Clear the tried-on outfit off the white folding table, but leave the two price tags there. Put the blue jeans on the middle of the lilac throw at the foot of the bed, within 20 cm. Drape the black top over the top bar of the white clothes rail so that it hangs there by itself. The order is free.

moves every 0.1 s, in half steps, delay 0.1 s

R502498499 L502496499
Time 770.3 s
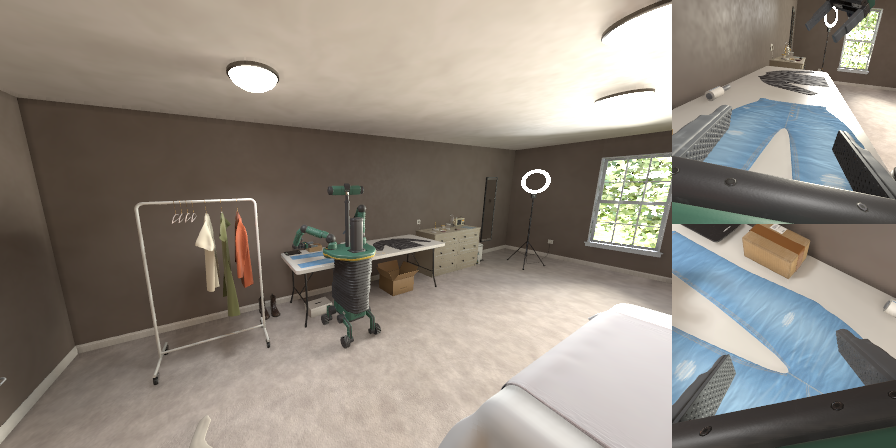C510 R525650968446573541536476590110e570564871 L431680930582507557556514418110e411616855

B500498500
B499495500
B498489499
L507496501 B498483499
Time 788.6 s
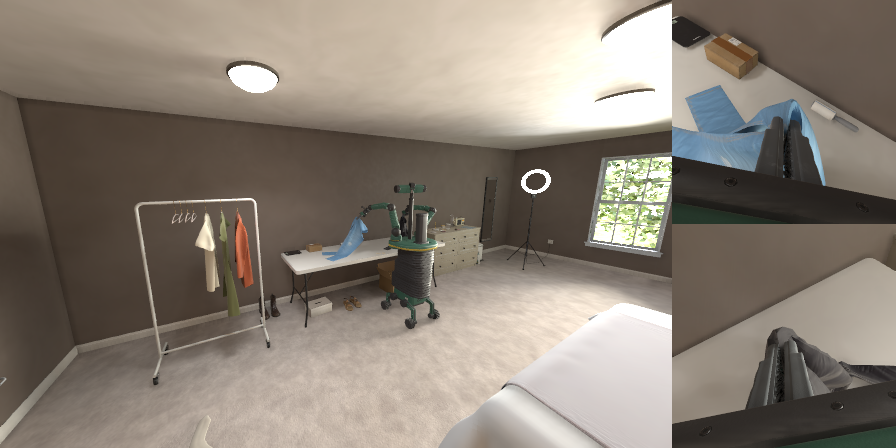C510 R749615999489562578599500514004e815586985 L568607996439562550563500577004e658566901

R491388484504498500500 L513376494504500505500e458520470
R492388486504496500500 L513376494e468512492
R492388486 L513376494503500503500e484502514
R493388485505498502500 L514378496504500505500e495496528
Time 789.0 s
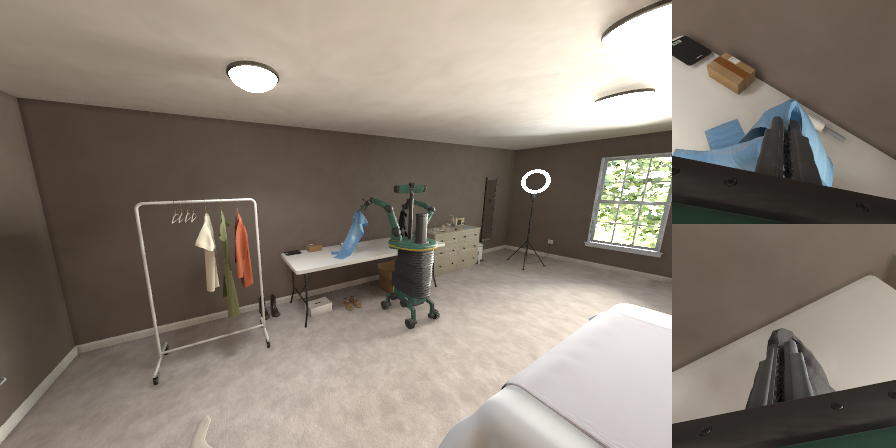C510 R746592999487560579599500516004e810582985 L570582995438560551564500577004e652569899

R492388486 L515382495504500505500e500494539
R493388485504498500500 L515392493
R493392485504496500500 L511412495503500503500
R494402487 L507438497
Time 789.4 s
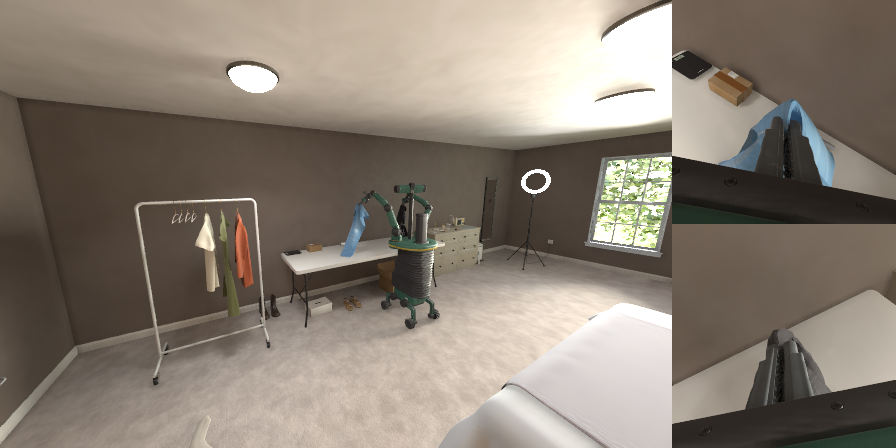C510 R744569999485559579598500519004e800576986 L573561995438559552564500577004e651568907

R495420489504498500500 L503466497
R498444490504500500500
R502472495
hold
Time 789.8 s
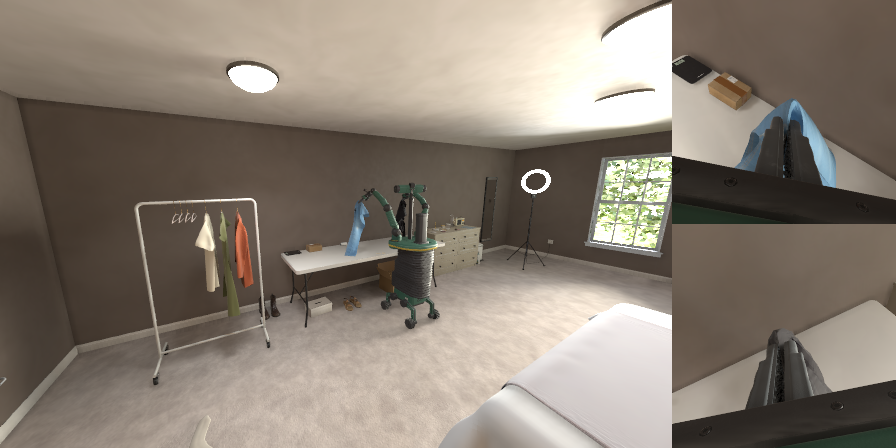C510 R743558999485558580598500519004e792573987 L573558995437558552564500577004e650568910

hold
hold
hold
hold
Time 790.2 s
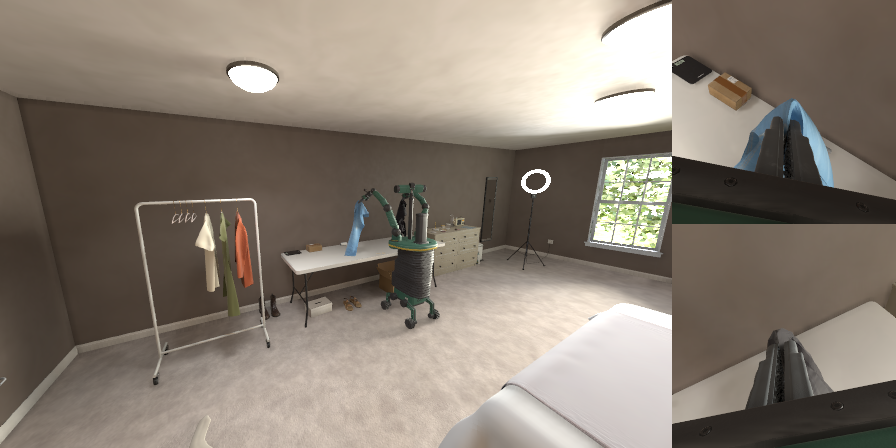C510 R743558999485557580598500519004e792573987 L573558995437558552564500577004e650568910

hold
R503492497 L505490496
R503480497e498486501 L505480496e504484498
R503466497e500470500 L503464497e505468498
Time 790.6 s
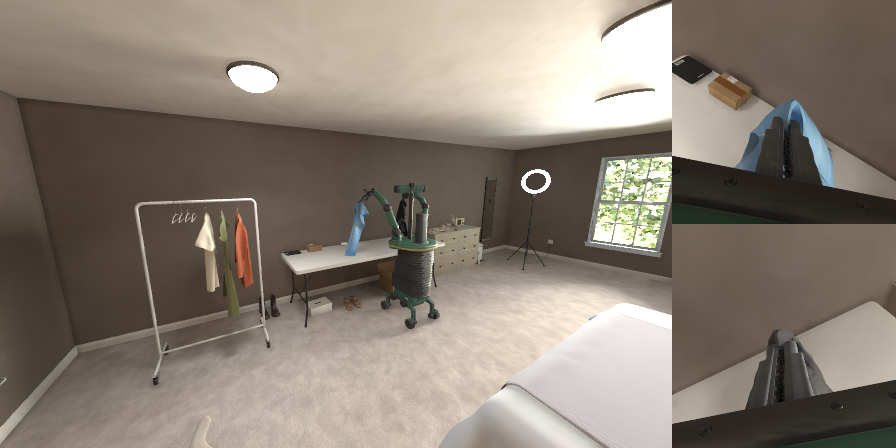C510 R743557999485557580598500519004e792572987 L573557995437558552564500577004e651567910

R502454495e500458500 L503450497e503458501
R504444494e492454501 L505440496e497458508
R505444496e491454504 L503442497e497458508
R503448497e495456502 L503446497e500458504
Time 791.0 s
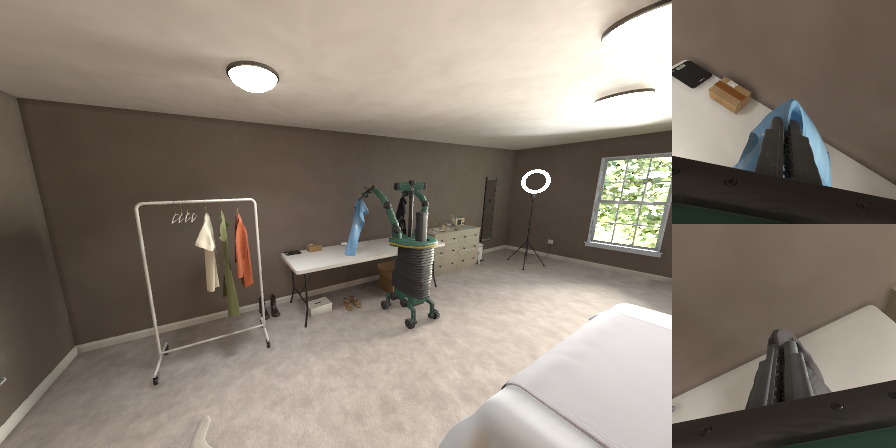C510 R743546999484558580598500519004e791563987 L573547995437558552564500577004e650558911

R504452498e498458501 L503450497e500458500
R503454497e500458500 L503452497e501458497
R503456497e503458501 L503454497e503456497
R503452497e501456502 L505448496e502456499
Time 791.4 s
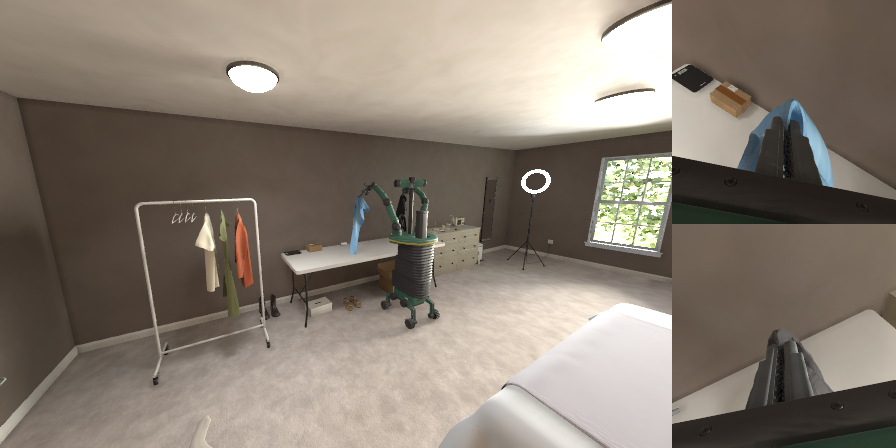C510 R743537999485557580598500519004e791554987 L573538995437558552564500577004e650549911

R505452496e500456500 L505448496e502456499
R505452496e500458500 L503450497e502456499
R503456497e503458501 L503454497e503456497
R503464497e511460500 L505462496e506456489
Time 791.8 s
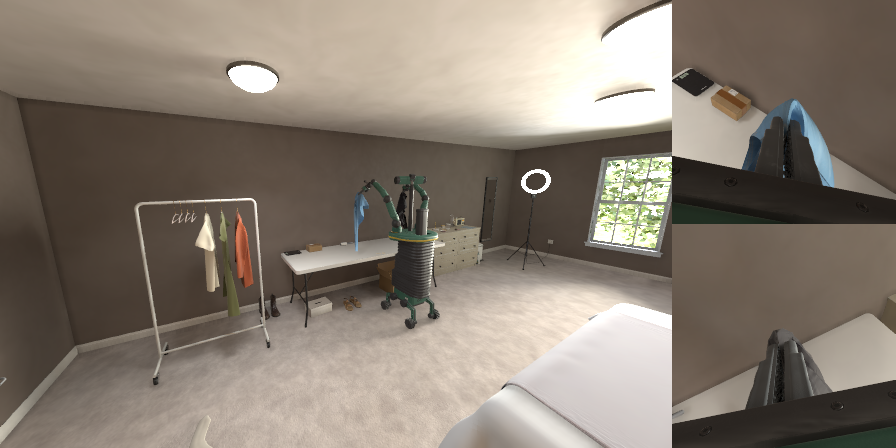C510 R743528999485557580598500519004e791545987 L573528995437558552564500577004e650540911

R505478496e511474500 L505476496e505468487
Re504490500
hold
hold
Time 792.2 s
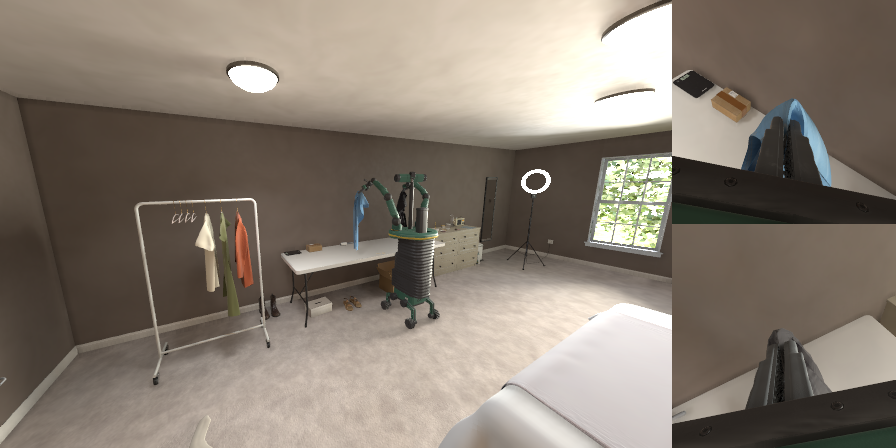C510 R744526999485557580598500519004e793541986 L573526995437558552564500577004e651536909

hold
R502494495
hold
hold
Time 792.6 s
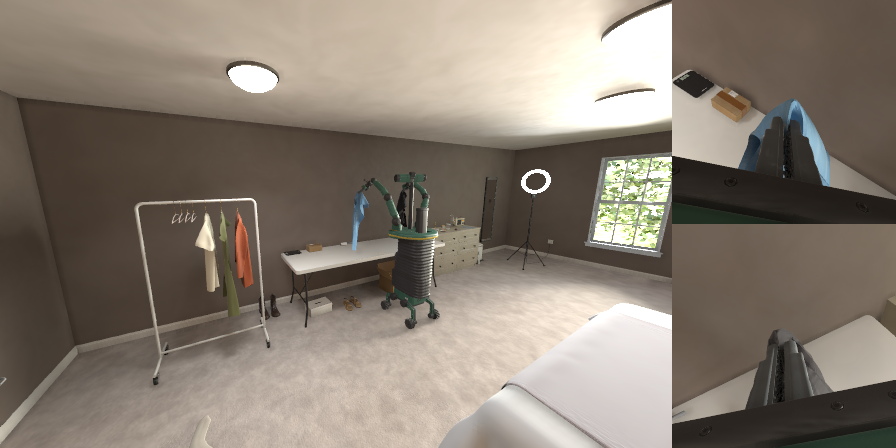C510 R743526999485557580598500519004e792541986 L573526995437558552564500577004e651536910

hold
L503492497
hold
hold
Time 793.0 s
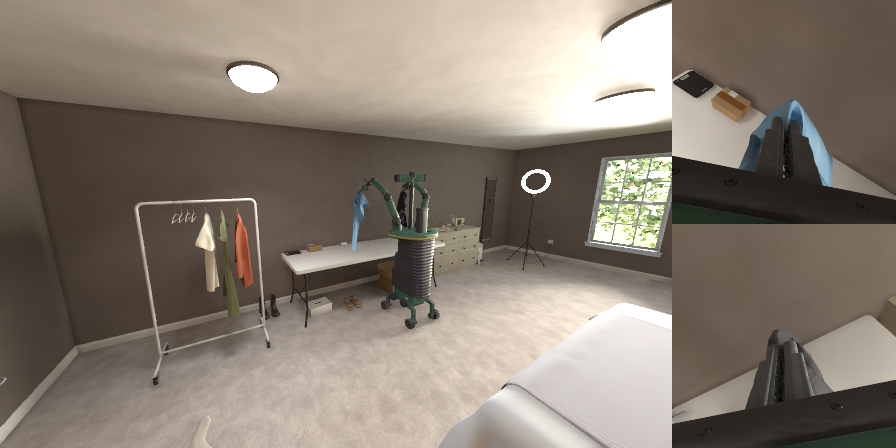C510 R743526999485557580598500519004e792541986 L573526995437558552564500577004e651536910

hold
hold
hold
hold
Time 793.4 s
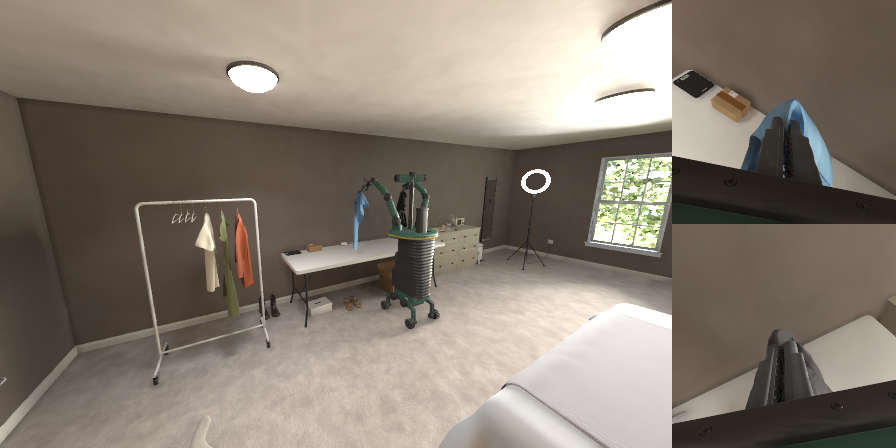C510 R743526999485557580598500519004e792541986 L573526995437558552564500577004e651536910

hold
B498501503
B493505513
B486509528
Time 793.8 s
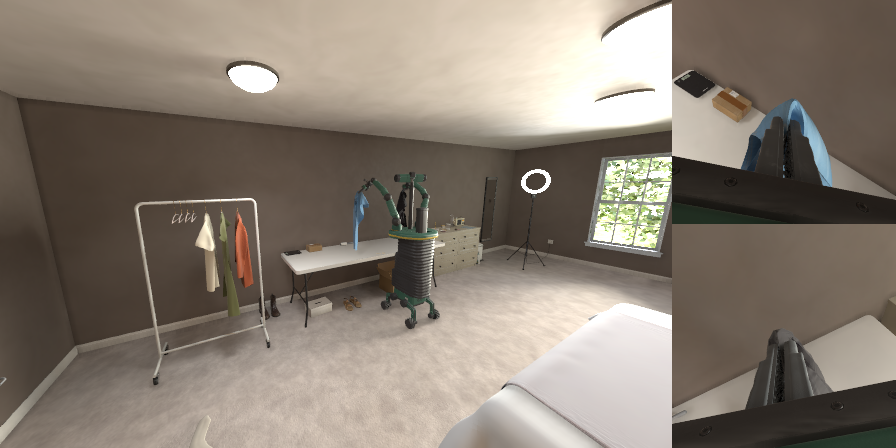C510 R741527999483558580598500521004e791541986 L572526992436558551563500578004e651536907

B479513542
B473517553
B468520562
B464521569
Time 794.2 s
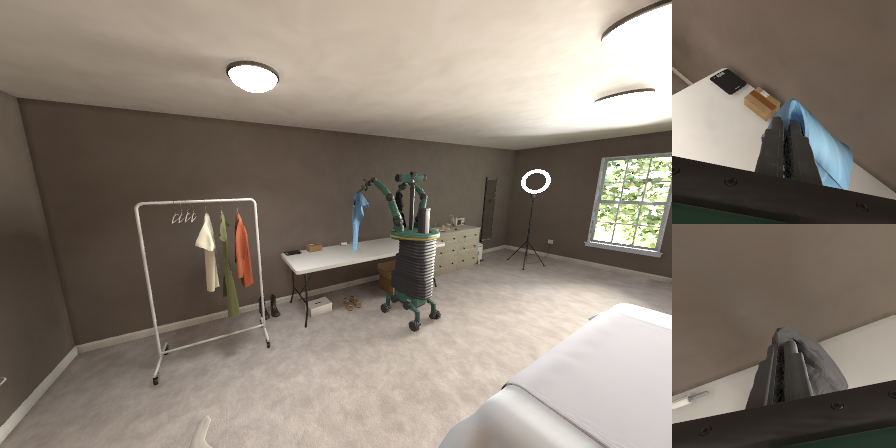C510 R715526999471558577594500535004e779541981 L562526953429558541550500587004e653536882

B462521572
B463521572
B465520568
B468518562
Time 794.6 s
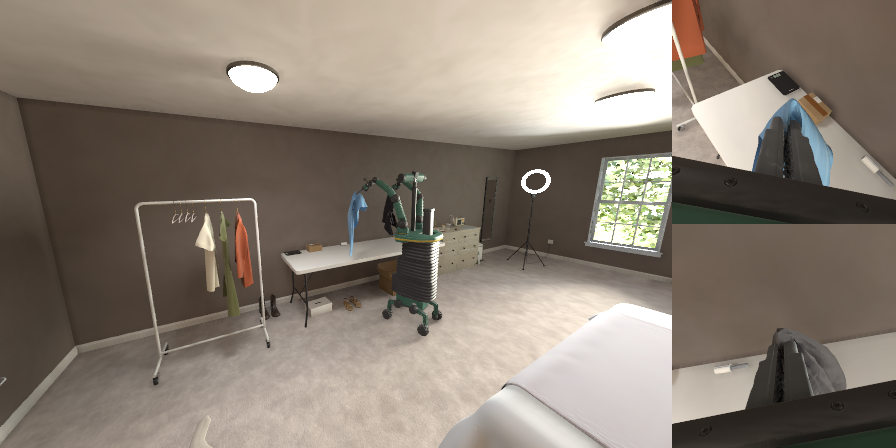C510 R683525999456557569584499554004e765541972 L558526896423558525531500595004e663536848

B473516553
B479513541
B486509527
B494504513
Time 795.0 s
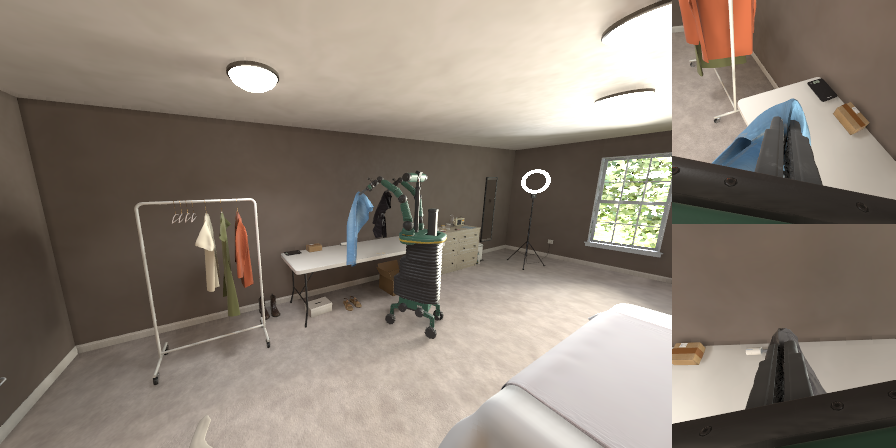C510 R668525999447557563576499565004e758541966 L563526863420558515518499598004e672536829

B497504509
B496509517
B492517531
B488525545
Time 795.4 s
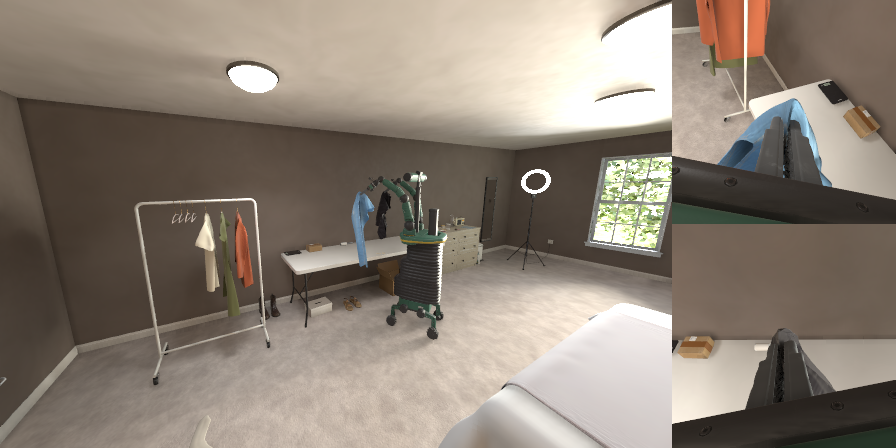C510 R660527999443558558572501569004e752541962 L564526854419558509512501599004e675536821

B483531556
B481536565
B479538571
B479538573
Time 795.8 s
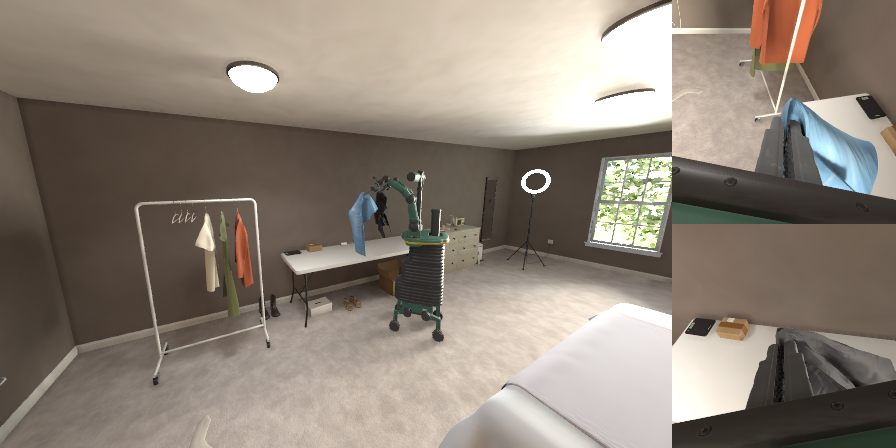C510 R633526982433557548558499582004e735541946 L570526801419558495493500600004e686536793

B479537571
B480534566
B482530559
B486525549
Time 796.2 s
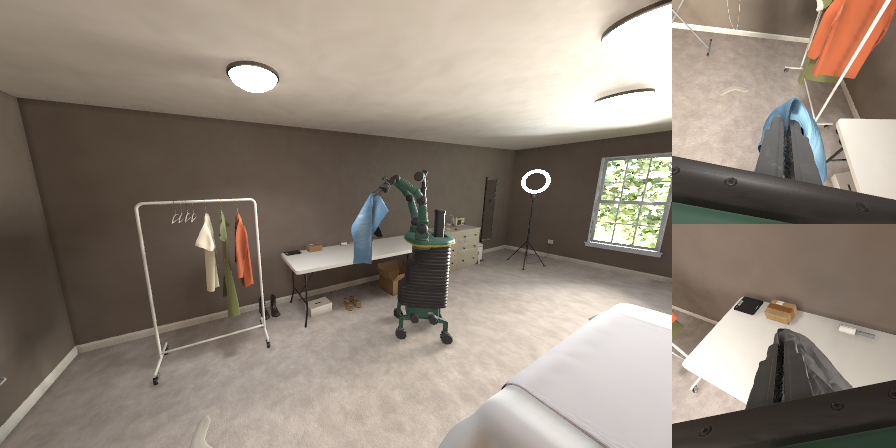C510 R614526941425557533540499592004e721541928 L589526751422558478473500596004e703536768

B490519536
B494512522
B498505510
B501506510
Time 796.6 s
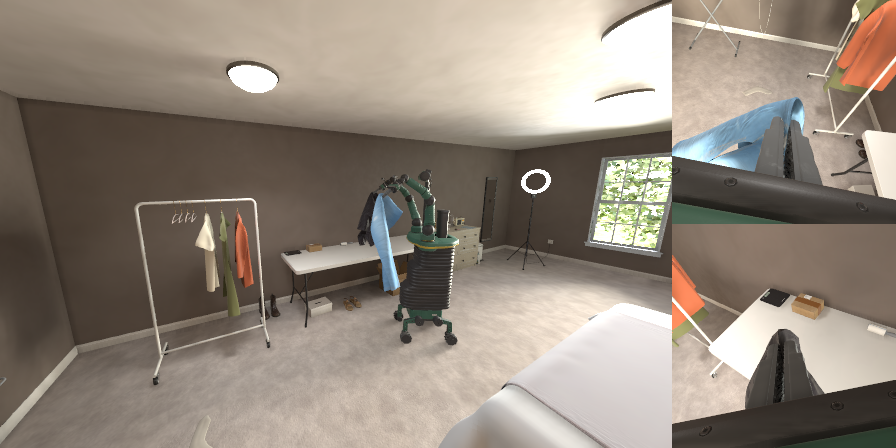C510 R609525924423557527533499594004e716542921 L599526733423558472466500594004e711536760

B501513522
B501522536
B501529549
B501536559
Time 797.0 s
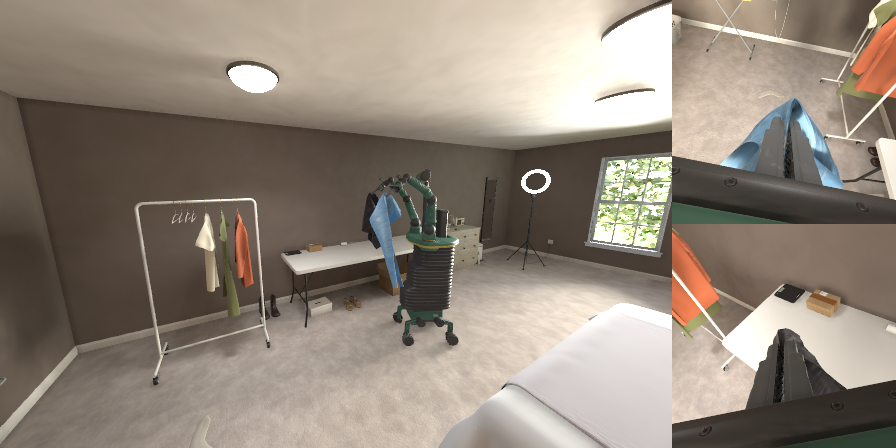C510 R599527908420558518523501597004e706541909 L608525717427558464456501590004e718536749

B501541567
B500543571
B500542572
B500540570
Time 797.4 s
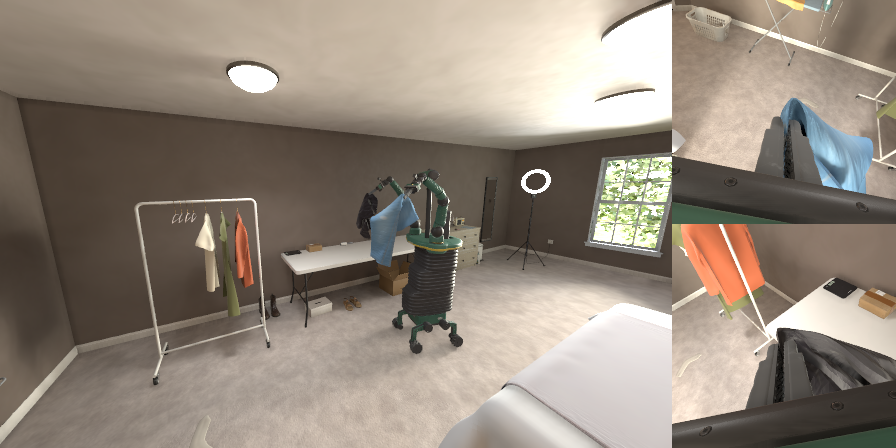C510 R586526853418557503502499600004e691541881 L635527668436558450439500579004e736536727

B500537566
B500532558
B501526546
B501520534
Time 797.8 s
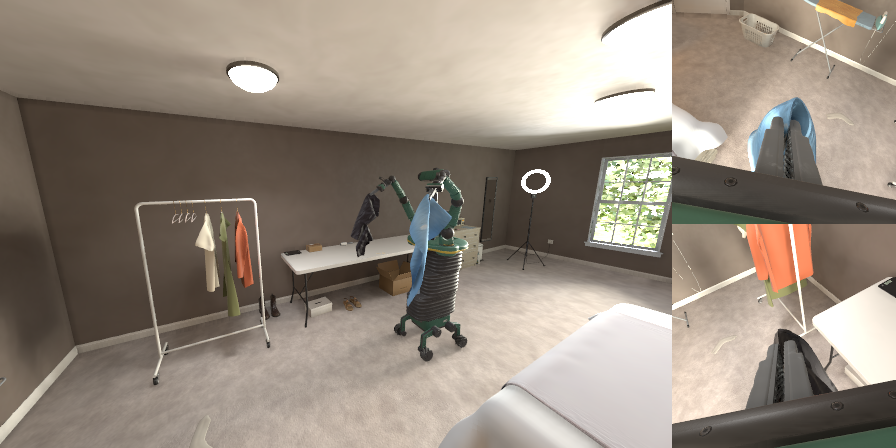C510 R585525811419557488485499599004e682541858 L666527638445558440426499567004e753536714

B500512520
B501505509
B504505511
B508511523
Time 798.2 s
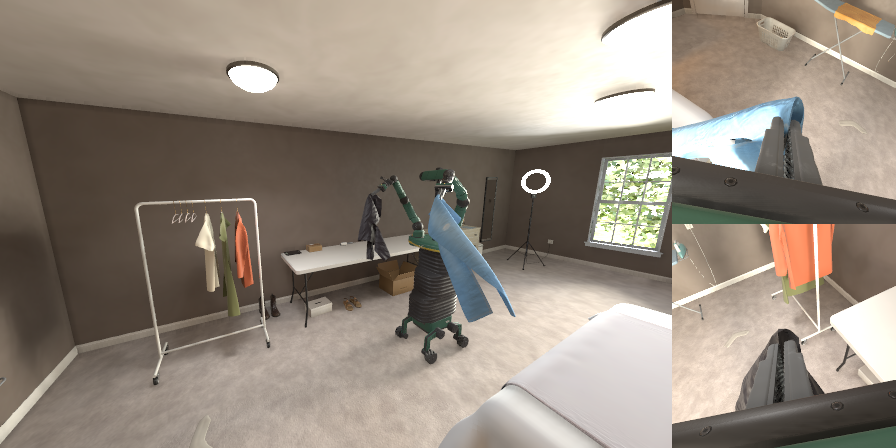C510 R585526801420557483480500598004e679542852 L675526632449558436422500563004e758536711

B512518537
B515525550
B518531560
B520535567
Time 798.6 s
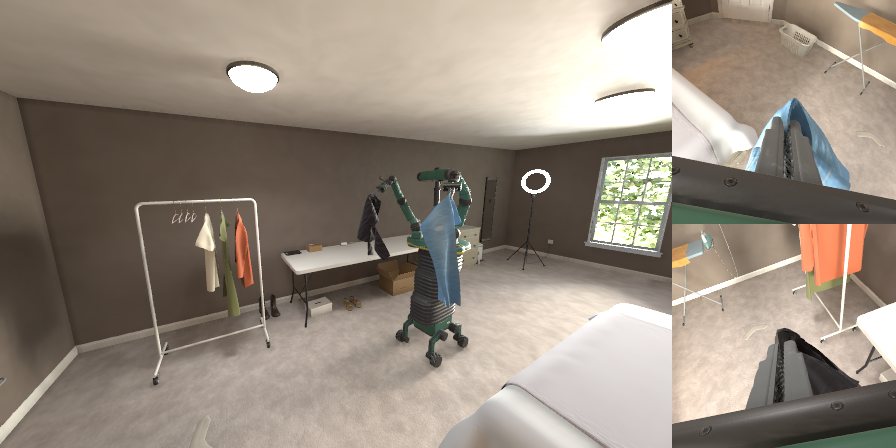C510 R582527768423558472466500594004e671541829 L695526614459558430414501551004e769536701

B522536571
B522536573
B520534571
B519531565
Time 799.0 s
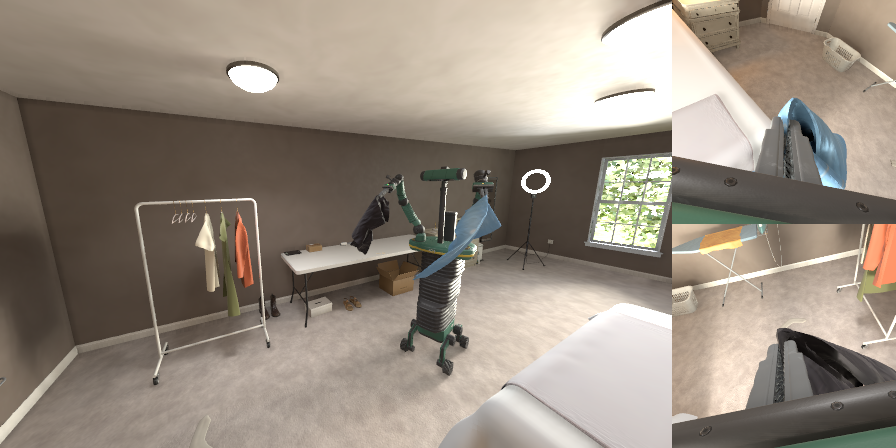C510 R593526712431558457447499585004e664541794 L736526586474558423405500532004e787536690

B517527557
B514523547
B510517535
B506510521
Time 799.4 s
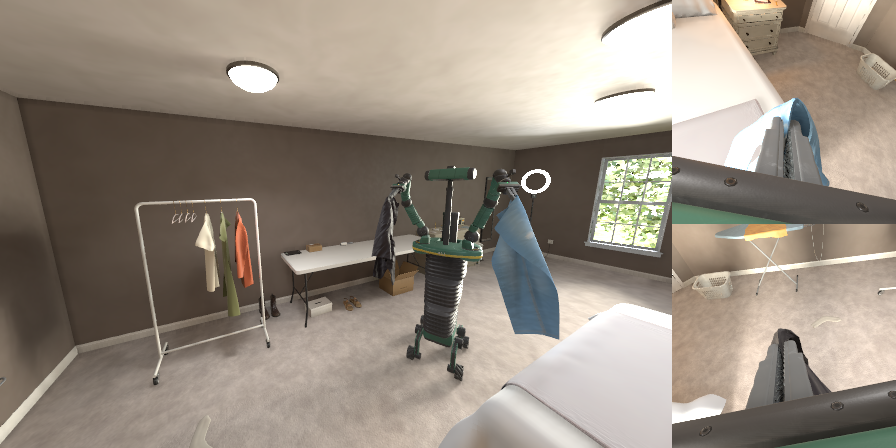C510 R605526678438557447435499576004e663541770 L766527574486558420402500517004e800536686

B503504510
B506503511
B512506522
B520510536
